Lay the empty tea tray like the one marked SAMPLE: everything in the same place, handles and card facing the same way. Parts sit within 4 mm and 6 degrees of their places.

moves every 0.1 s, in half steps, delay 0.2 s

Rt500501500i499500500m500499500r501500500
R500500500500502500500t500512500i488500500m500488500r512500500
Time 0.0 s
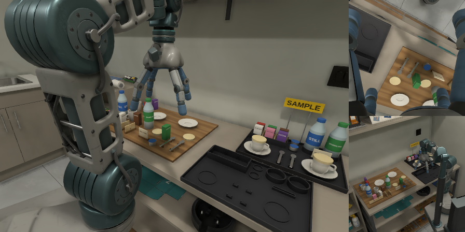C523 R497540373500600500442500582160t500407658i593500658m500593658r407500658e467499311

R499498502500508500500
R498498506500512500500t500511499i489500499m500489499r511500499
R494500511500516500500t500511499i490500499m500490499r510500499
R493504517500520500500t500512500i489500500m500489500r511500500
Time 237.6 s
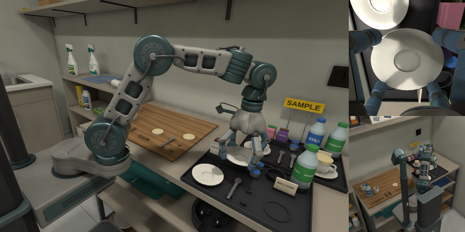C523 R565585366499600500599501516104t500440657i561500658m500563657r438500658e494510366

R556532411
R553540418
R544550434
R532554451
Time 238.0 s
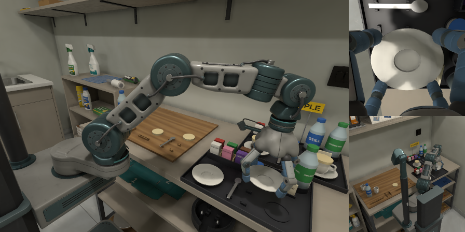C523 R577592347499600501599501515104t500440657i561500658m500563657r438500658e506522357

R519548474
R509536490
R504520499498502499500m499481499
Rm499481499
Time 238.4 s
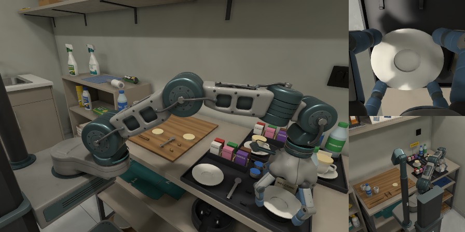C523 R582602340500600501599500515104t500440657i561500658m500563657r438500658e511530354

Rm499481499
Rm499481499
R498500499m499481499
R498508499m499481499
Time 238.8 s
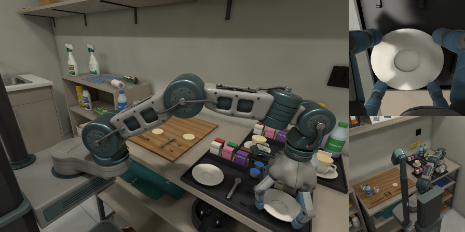C523 R582603340500600500599500514104t500440657i561500658m500563657r438500658e512531354

R498516499m499481499
R500518500m499481499
R500514500m499481499
R500508500m499481499
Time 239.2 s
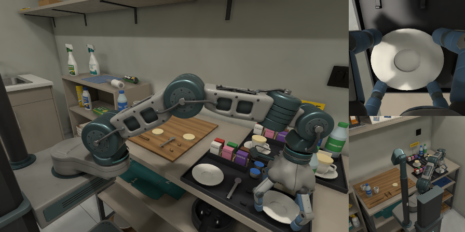C523 R582606340500600500599500514104t500440657i561500658m500563658r438500658e512531354

Rm498481499
Rm498481499
Rm498481499
R500502500t500509499i487501499m499485499r514501499
Rt500503500i496500500m500495500r505500500
Rt500499500i501500500m500501500r499500500
Rt500497500i503500500m500503500r497500500
Rt500495500i505500500m500505500r495500500
Rt500493500i506500500m500506500r494500500
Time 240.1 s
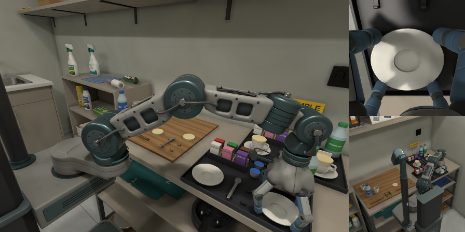C523 R582607340500600500599500514107t500438657i563500657m500565657r436500658e512531354

Rt500495500i504500500m500503500r497500500
Rt500498500m500499500
R500496500m500498500r501500500
R500482500
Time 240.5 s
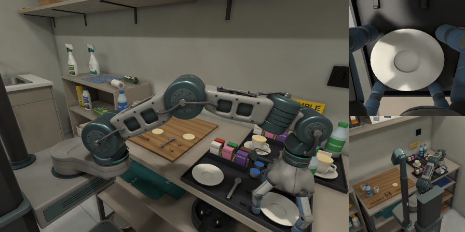C523 R582607340500600500599500514119t500432657i568500658m500570658r431500658e512531354

R499466502500498500500
R493448508500488500500e486484498
R484436518500478500500
R469432530500470500500
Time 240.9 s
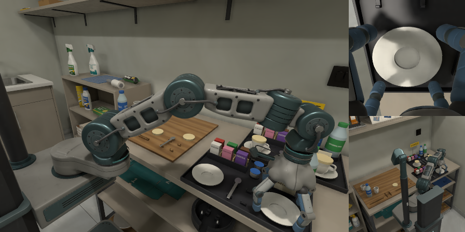C523 R582602340500600500599500516117t500432657i568500658m500568657r432500658e511529354

R456436547500464500500
R448444559500462500500
R443452562501462503500
R439460567501460503500
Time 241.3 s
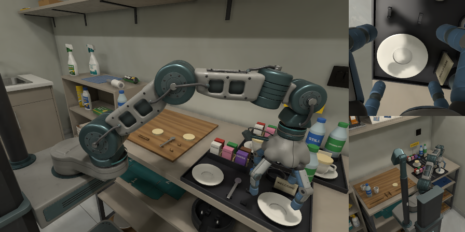C523 R575589348501600500592499538117t500432657i568500658m500568657r432500658e501517358

R436464568499460502500
R433466571500462500500
R435468574501462503500
R435472574501460503500
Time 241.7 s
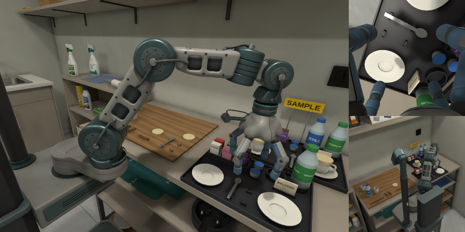C523 R561580362501600500578500563117t500432657i568500658m500568657r432500658e487507363

R434476576499460502500e444480512
R432478577499462502500
R430478574501462503500
R432480577501460503500
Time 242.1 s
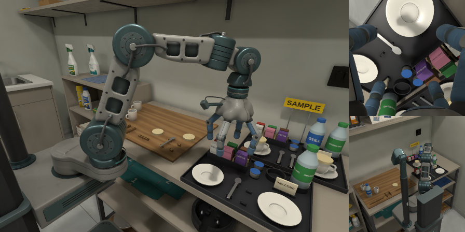C523 R547575378501600499556500583117t500432657i568500658m500568657r432500658e475502366

R431482579502460501500
R431486579500462500500
R429486578499462502500
R429488578501460503500
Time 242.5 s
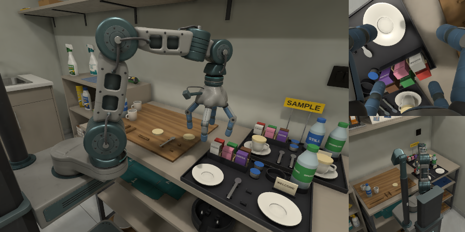C523 R532571394501600500530500595117t500432657i568500658m500568657r432500658e464499368

R429488578501460503500
R429490578499460502500
R431492579499460502500
R431494579502462501500
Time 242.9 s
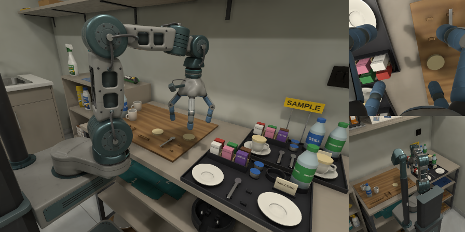C523 R517568411500600500501500600117t500432657i568500658m500568657r432500658e458499369

R429494578502462501500
R429496578499462502500
R431498579499460502500
R431500579502460501500
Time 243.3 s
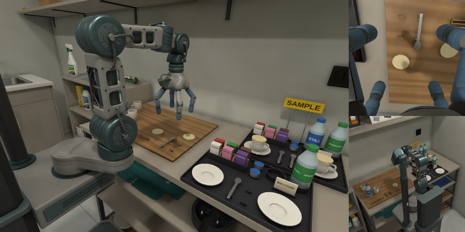C523 R502567427500600500473500596117t500432657i568500658m500568657r432500658e457499372

R430500576502460501500
R430502576500462500500
R432504577499462502500
R432506577501460503500
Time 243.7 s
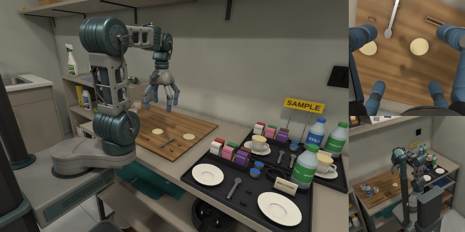C523 R487567444500600500446500584117t500432657i568500658m500568657r432500658e458499379

R432508575502460501500
R433510573502462501500
R435514574500462500500
R435516572500460500500
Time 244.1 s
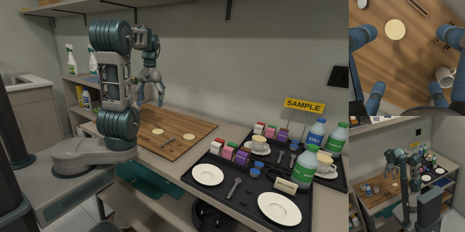C523 R472568460500600500424500565117t500432657i568500658m500568657r432500658e458499391

R435520572502460501500
R438524569502462501500e494512565
R441528567502462501500
R445534560502462501500
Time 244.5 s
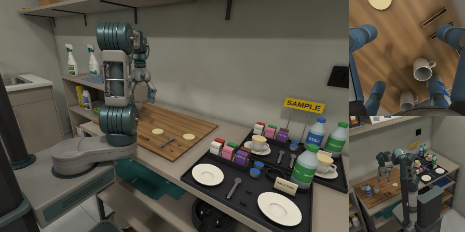C523 R459572476500600500409500541117t500432657i568500658m500568657r432500658e457500406

R448540557502462501500
R458546546500466500500
R471548533500472500500
R483542520502480501500
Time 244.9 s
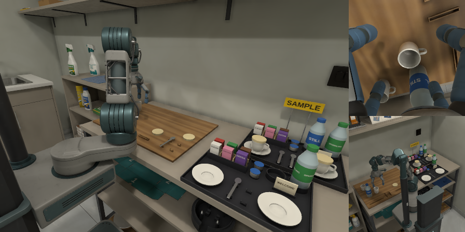C523 R447580488500600500401500513117t500432657i568500658m500568657r432500658e453503419

R491536510502486501500
R497520501
hold
hold
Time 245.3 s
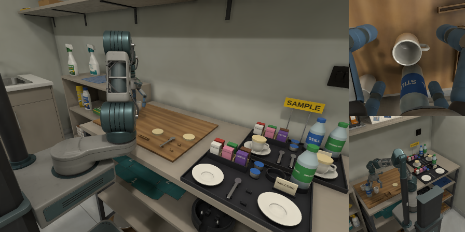C523 R444588492500600500400500499117t500432657i568500658m500568657r432500658e452505423

hold
R500500500
R500502500t500513500i488500500m500488500r512500500
R500504500
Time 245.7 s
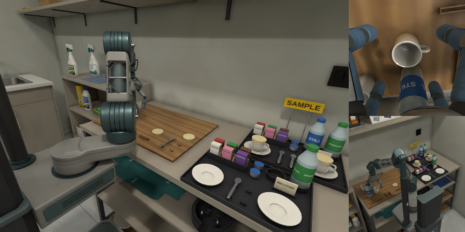C523 R444588492500600500400500500117t500432657i568500658m500568657r432500658e452505423

R500504500t500512500i488500500m500488500r511500500
R500504500t500512500i488500500m500488500r512500500
R500504500t500512500i488500500m500488500r512500500
R500504500t500506500i488500500m500488500r512500500
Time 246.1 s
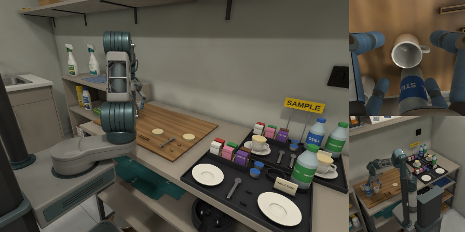C523 R444589492500600500400500500087t500448657i554500658m500554658r445500658e452505423

R500504500t500505500i495500500m500495500r505500500
R500504500t500501500
R500504500t500506499i494500498m500494498r507500498
R501506498t500501500i499500500m500499500r501500500
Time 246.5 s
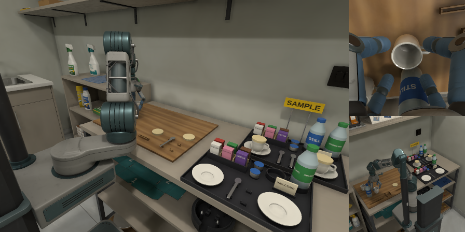C523 R444590492500600500400500500070t500456657i545500658m500545658r455500658e452505423

R501512498t500504499i492500498m500493498r507500498
R500524500t500499501i500500501m500501501r499500501
R500530500
R500528500i503500501r498500501
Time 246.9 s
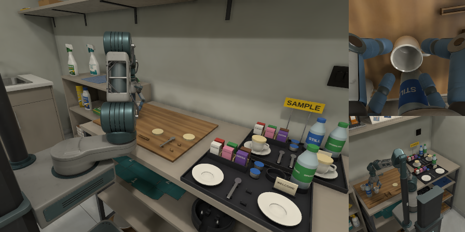C523 R444593492500600500400500500062t500459657i540500657m500540657r460500657e452505424

R500520500m500501500r499500500
hold
R500502500
hold
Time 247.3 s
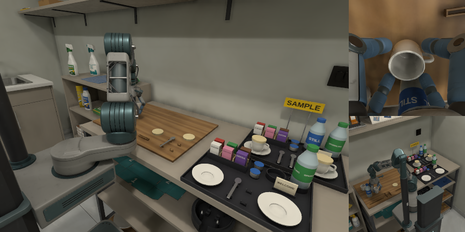C523 R444597492500600500400500500066t500457658i542500658m500542657r458500658e452506425

hold
Rt500506500i495500500m500495500r505500500
hold
Rt500506500i495500500m500495500r505500500
Rt500506500i495500500m500495500r505500500
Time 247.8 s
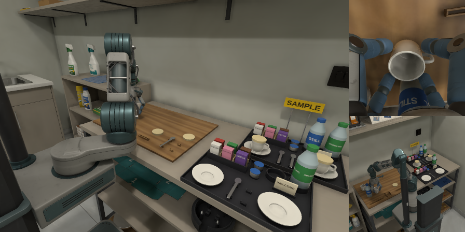C523 R444597492500600500400500500058t500462658i539500658m500539657r461500657e452506425

Rt500506500i495500500m500495500r505500500
Rt500506500i495500500m500495500r505500500
Rt500501499i495500500m500501500r505500500
Rt500504499i496500499m500496499r503500499
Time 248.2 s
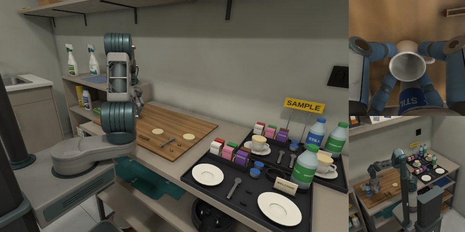C523 R444597492500600500400500500050t500467658i534500658m500536658r466500658e452506425

Rt500509497i489500496m500488496r510500496
Rt500513495i483500493m500481493r517500493
R500492500500502500500t500514494i481500492m500480492r519500492
R500476500500504500500r518500493
R501460496500510500500t500513495
R501450490500518500500
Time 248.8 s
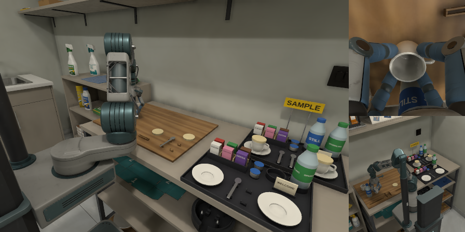C523 R444595492500600500400500501046t500469657i533500657m500534657r467500657e452506424

R502446482500526500500
R504442474500532500500
R506446468500536500500
R508452463500538500500
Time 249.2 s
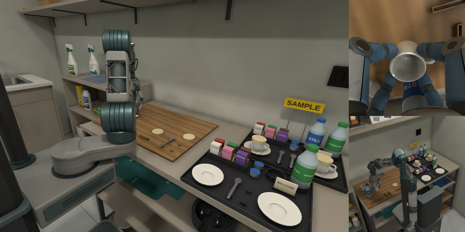C523 R444584488500600500402500519046t500469657i533500657m500534657r467500657e453503418

R507458458497538501500
R508462456497538501500
R509466457500538500500
R512470456500540500500
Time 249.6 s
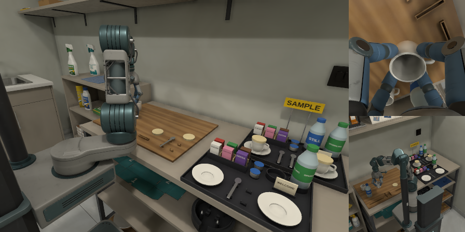C523 R446575480500600500411500546046t500469657i533500657m500534657r467500657e454500409

R513472454500540500500
R513474454497538501500
R513476454497538501500
R514478454498538499500
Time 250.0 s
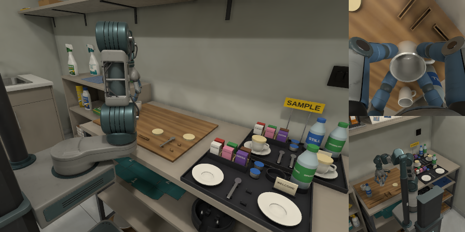C523 R448569470500600501428500569046t500469657i533500657m500534657r467500657e456499398

R514480454500538500500
R514480454500538500500
R517482453500538500500
R517484453498538499500
